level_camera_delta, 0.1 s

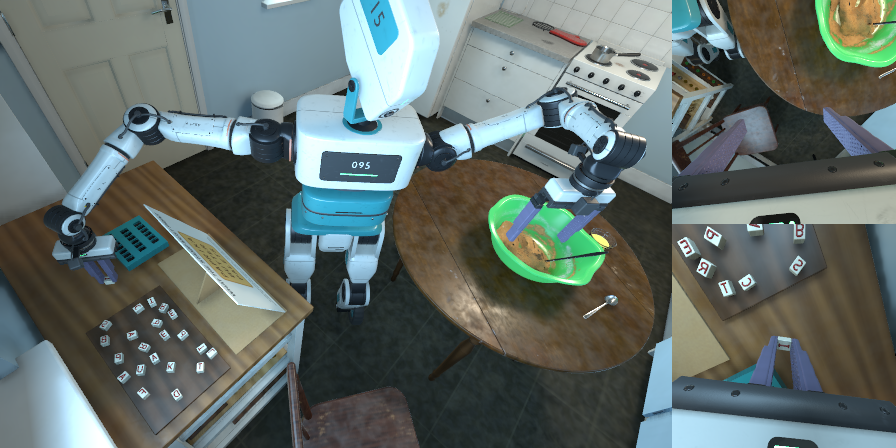R -560 929 520, 0 100 0, -97 0 -24, 22. L 568 574 510, 0 100 0, 100 0 7, 128. Base. Camera 1003, 9 75 65, 99 -12 0

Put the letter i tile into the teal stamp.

R492494547501472500488 L500499500 B500500500
